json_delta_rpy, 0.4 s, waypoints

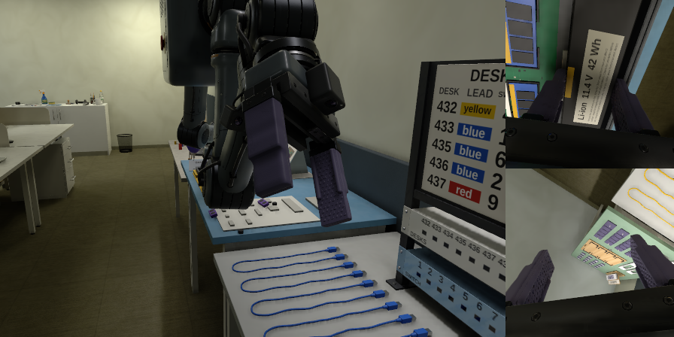R -14 -706 389, -10 -67 -74, 75 43 -49, 94. L 125 627 42, -17 0 -99, -99 1 17, 56. Base. Camera -141 -980 490, 27 93 -25, 96 -27 1

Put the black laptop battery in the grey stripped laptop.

{"right": {"position": {"x": 0.0, "y": -0.1, "z": 0.1}}, "left": {"position": {"x": 0.0, "y": 0.3, "z": 0.5}, "rotation": {"roll": 0.0, "pitch": -0.8, "yaw": -0.1}, "grip": 0.75}, "base": {"forward": -0.2, "left": 0.3, "turn_left": 0.0}}
